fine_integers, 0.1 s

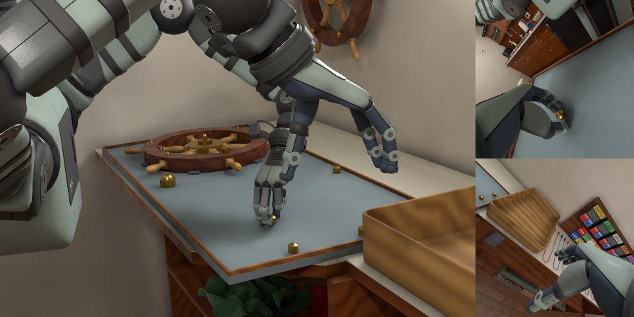R 441 -411 240, 0 1 -100, 100 7 0, 81, tips 13 -10 103, 18 89 104, 3 90 105, -11 90 102. L 447 29 27, 0 -1 -100, 58 82 -1, 26, tips 13 -20 105, 20 -59 106, 5 -59 105, -8 -34 55. Base. Camera 267 -1051 438, 11 96 -27, 99 -14 -7
44127,-41136,24021,-21437,-22905,-89,8060,1253,-1035,10329,1775,8899,10427,330,8962,10528,-1055,8989,10218,44684,2883,2653,-9478,-29929,102,2598,1288,-1998,10490,1996,-5857,10562,529,-5854,10524,-827,-3385,5536,0,0,0

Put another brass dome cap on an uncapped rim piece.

44136,-41100,24032,-21438,-22907,-91,8060,1251,-1032,10330,1776,8896,10428,329,8961,10529,-1056,8988,10219,44686,2889,2680,-9494,-29931,99,2003,1288,-2598,10490,1996,-5357,10562,529,-5454,10524,-826,-3367,5531,-2,-10,-7
